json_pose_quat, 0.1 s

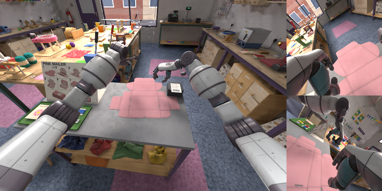R 888 -125 153, 23 19 -95, 37 89 27, 42, tips 22 25 153, 29 92 155, 6 83 155. L 913 116 146, -14 0 -99, -99 1 14, 14, tips 24 -34 133, 26 -83 135, 9 -54 93. Base. Head 0 42. Camera 198 0 603, 74 0 -67, 0 -100 0
{"right": {"position": [0.888, -0.125, 0.153], "rotation": [0.095, 0.203, 0.967, 0.119], "gripper": 0.042, "thumb": [0.022, 0.025, 0.153], "index": [0.029, 0.092, 0.155], "middle": [0.006, 0.083, 0.155]}, "left": {"position": [0.913, 0.116, 0.146], "rotation": [0.050, 0.701, -0.709, -0.049], "gripper": 0.014, "thumb": [0.024, -0.034, 0.133], "index": [0.026, -0.083, 0.135], "middle": [0.009, -0.054, 0.093]}, "base": [0.000, 0.000, 0.000], "head": [0.000, 0.733]}

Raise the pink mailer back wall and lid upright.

{"right": {"position": [0.921, -0.092, 0.127], "rotation": [0.107, 0.161, 0.973, 0.126], "gripper": 0.032, "thumb": [0.022, 0.030, 0.153], "index": [0.029, 0.085, 0.155], "middle": [0.006, 0.078, 0.155]}, "left": {"rotation": [0.051, 0.701, -0.710, -0.048]}}
